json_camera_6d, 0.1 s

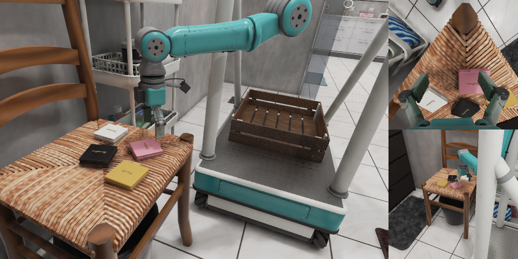R -118 0 692, -7 88 47, 46 44 -77, 96. Camera 836, 7 -88 -47
{"arm": {"position": [-0.118, 0.000, 0.692], "rotation": [0.887, -0.161, 0.434, 0.457, 0.444, -0.770], "gripper": 0.096}}

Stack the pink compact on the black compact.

{"arm": {"position": [-0.120, 0.005, 0.683], "rotation": [0.887, -0.161, 0.434, 0.457, 0.444, -0.770], "gripper": 0.096}}
